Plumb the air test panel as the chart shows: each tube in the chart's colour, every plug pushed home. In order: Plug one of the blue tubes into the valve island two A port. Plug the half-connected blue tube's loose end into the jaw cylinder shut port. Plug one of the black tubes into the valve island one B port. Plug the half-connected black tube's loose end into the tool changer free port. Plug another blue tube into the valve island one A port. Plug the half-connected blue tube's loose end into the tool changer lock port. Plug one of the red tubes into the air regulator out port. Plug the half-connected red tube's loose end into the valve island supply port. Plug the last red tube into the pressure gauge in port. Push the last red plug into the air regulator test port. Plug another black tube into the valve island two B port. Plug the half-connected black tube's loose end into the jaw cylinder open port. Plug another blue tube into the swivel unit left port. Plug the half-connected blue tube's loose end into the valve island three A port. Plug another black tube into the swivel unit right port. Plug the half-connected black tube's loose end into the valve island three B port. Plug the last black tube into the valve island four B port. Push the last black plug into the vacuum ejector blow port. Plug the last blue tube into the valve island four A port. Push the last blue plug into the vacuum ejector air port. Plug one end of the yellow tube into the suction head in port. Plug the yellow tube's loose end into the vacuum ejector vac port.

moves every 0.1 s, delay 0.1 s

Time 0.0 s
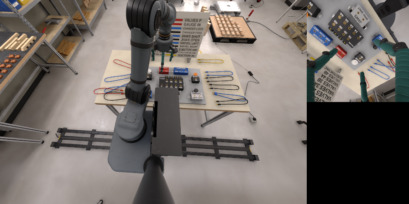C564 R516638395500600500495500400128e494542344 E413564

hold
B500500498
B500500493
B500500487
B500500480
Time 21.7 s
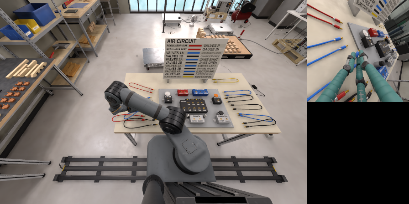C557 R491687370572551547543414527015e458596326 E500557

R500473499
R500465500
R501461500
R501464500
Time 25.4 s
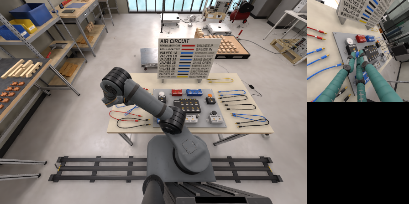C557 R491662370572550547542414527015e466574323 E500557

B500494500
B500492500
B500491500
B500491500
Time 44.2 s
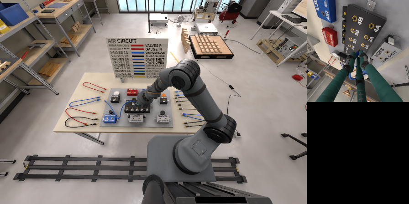C557 R467677360454586524576552460015e529566322 E500557

hold
hold
hold
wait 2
R501503500
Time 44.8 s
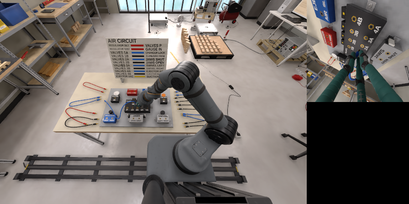C557 R467679360454586524576552461015e529567322 E500557

R502506499
R503508499500499500500
R504510499
R502510499
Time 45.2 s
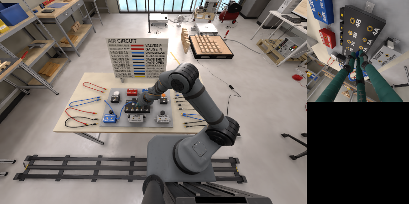C557 R469682360454586523577551461015e529570322 E500557

R499508500500500500500
R498506500
R498506500
R499504500
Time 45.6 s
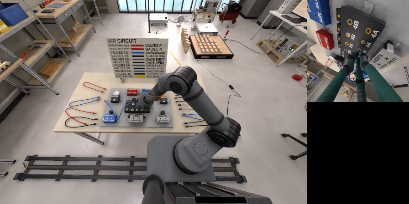C557 R468685360455586523577551461015e528572322 E500557

R501503500
hold
hold
R501502500499500499500
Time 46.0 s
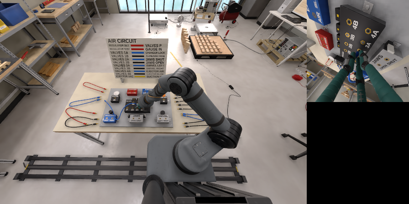C557 R468686360454586523576552461015e528573322 E500557

hold
hold
hold
hold
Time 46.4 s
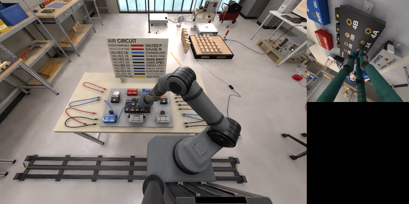C557 R468686360454586523577551461015e528573323 E500557

R501502500
R501503500
R501506500
R502508500
R503510499
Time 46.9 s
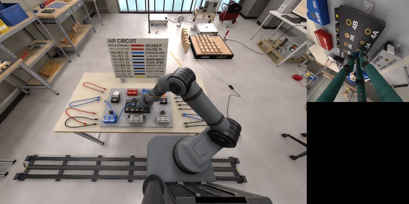C557 R468687360454586523577551461015e528574323 E500557

R504510499
R504512498
R505515498
R505515498
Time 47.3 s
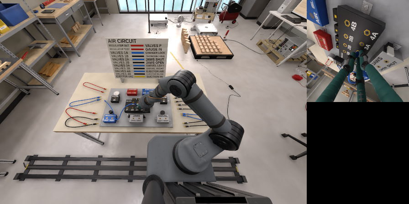C557 R468688360453585524576553462015e529576323 E500557

R505512498
hold
hold
hold
hold
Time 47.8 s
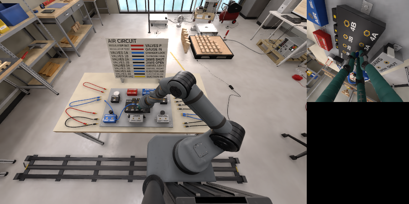C557 R468689360452584524575553462015e529577322 E500557

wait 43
R503506499
R501501499498501497510
R500500500499501497509
hold
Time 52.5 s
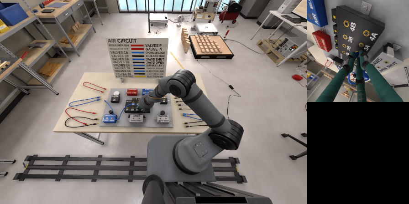C557 R469689359454586523576551461022e528576322 E500557

hold
hold
R501499499
R502496499
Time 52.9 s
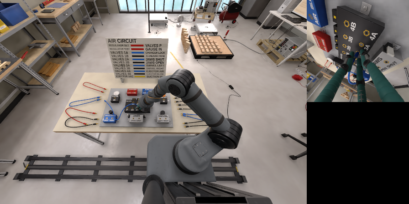C557 R469688359455586523577550461024e528575322 E500557

R505491498
R506486497
R508479496
R508472496
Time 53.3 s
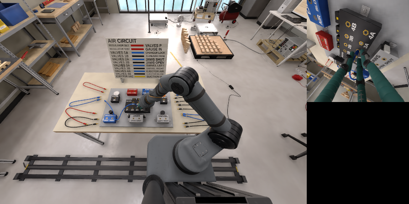C557 R471684358455586523577551461024e529572321 E500557

R506467496
R503466498499501501500
R498471500497503502500
R493478502496506502500
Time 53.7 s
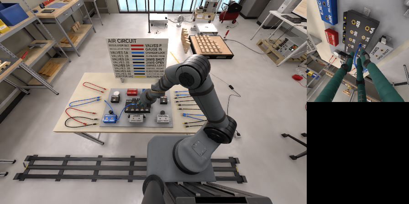C557 R473669357454586523575552459024e534559320 E500557

R487487504494509504500
R484494505493512506500
R484499506493514506500
R484501506492515507500
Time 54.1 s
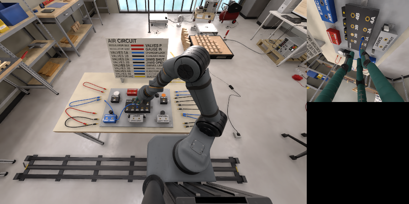C557 R467664359451584523562552441024e531554322 E500557

R483502506492515507500
R482501507492515507500
R483501506492515507500
R483501506493515508500
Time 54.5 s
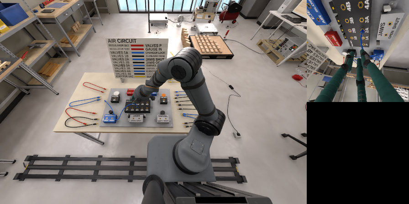C557 R460665361448582524544549425024e527556324 E500557

R483501506493514508500
R484501506492514507500
R483502507492515507500
R482501507492515507500
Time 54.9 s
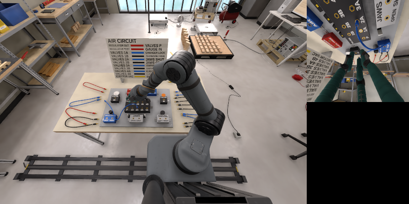C557 R453666364445580526521543412024e523559325 E500557

R483501506492515507500
R483500506492514508500
R483501507493514508500
R483501508493515507500
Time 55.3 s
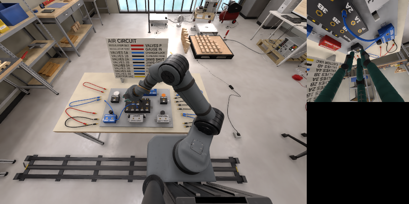C557 R444666367442576529493531405024e518564326 E500557

R483501506492515507500
R482501506492515507500
R482501507492515507500
R483501508492514508500e494512498
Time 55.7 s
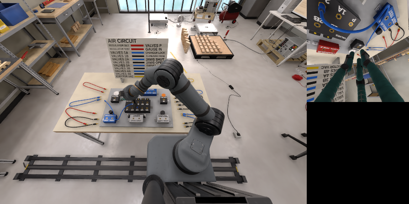C557 R437667370442575532471519406024e515567326 E500557

R483500507493514508500e491511500
R484501507493515507500
R483501507492515507500
R482502508492515507500
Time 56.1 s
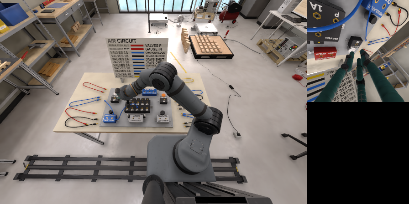C557 R430667373441572536450503413024e510571327 E500557

R483501508493515507500
R483500507493515507500
R483500507492515507500
R483501507492515507500
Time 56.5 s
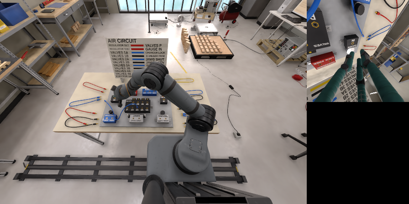C557 R421667376443571541431485430024e500572329 E500557

R483502507492515507500
R483501507493515507500
R483500507493515508500
R483500507493515508500
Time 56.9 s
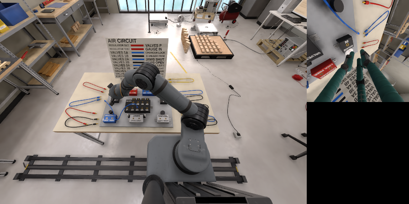C557 R415668379445570545420471447024e494573329 E500557

R483500508493515507500
R483501508492514507500
R483501507492514507500
R484501507492515507500
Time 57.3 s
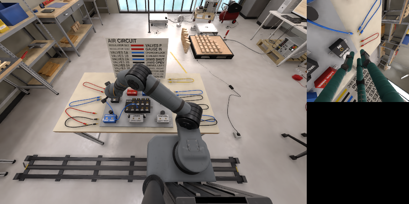C557 R406668383448570548415455473024e484575330 E500557

R483500507493515507500
R483501508493515507500
R483500508492515507500
R483501508492515507500
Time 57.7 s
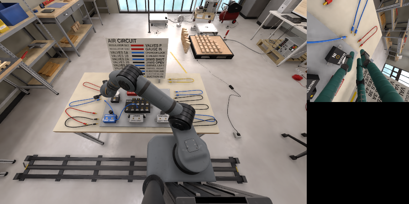C557 R399668386452571551417445499024e474576330 E500557

R483501508493515507500
R484502507493514507500
R486506507494513506500
R488512506495511505500
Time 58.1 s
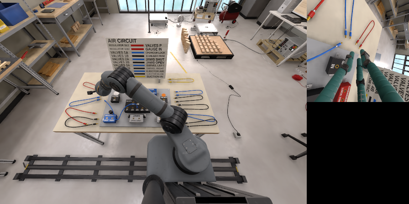C557 R393669389455572552424438520024e468578329 E500557

R491520504496507504500
R495525503498504502500
R498526502500502501500
R499523500
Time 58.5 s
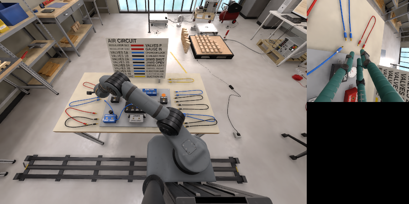C557 R389679391457573553429436531024e462586330 E500557

R500517500
R500510500
R500504500
R500501500
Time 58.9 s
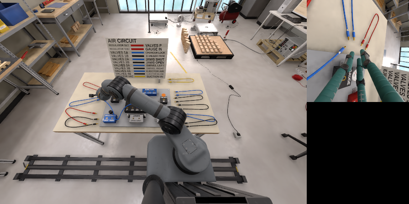C557 R389685391457573553430436531024e461593331 E500557

hold
hold
R499502498
R497503495502500499500
R494505490504500497500
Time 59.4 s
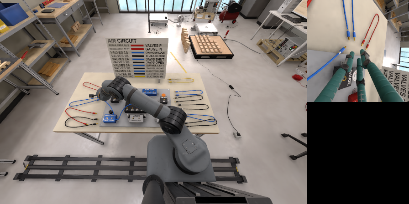C557 R389686390457572554429436530024e460594330 E500557

R491508486506500496500
R490509484507500496500
R491511485507500496500
R494512488506500497500e491517486
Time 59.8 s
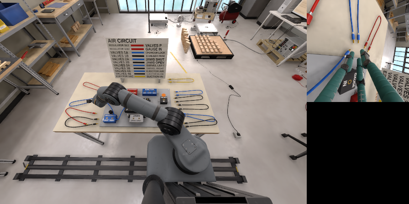C557 R386689384461570560426438524024e456597325 E500557

R497513492504500498500e495516491
R501513497e498513497
R502513500501500500500e499512500
R503510501e501509501
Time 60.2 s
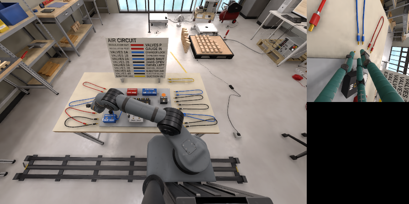C557 R385694382463568563424438522024e453603321 E500557

R502507500500500500500e501507501
hold
hold
hold
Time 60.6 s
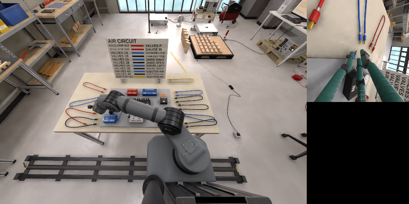C557 R385698382463568564424438521024e453607321 E500557

hold
R501502500
R501504500
R501506501
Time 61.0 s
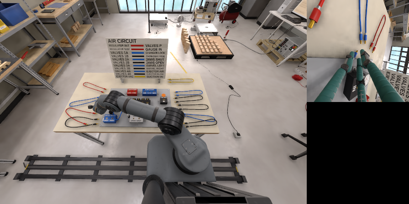C557 R386698382463568563424438522024e453607321 E500557

R502507501
R502506501
R501504500
hold
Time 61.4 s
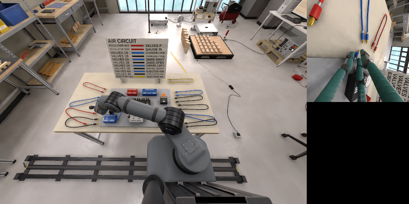C557 R386700382463568563424438521024e453609322 E500557

hold
R501502502
hold
R501502502500500499476
hold
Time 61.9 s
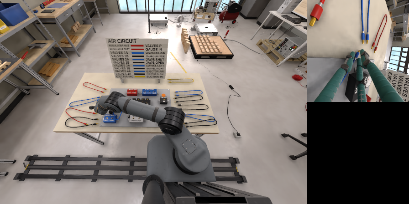C557 R386701382462568563424438521024e454609322 E500557

hold
hold
hold
hold
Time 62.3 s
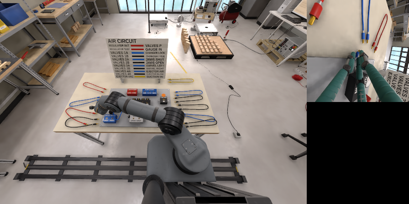C557 R386701382463568563424439521016e454609322 E500557

hold
hold
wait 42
R499499500
R499496500
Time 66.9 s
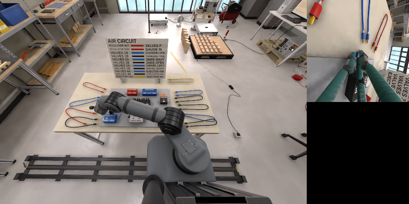C557 R386701382463568563424439521015e454609322 E500557

R497490499
R497484499
R497479499
R497477499
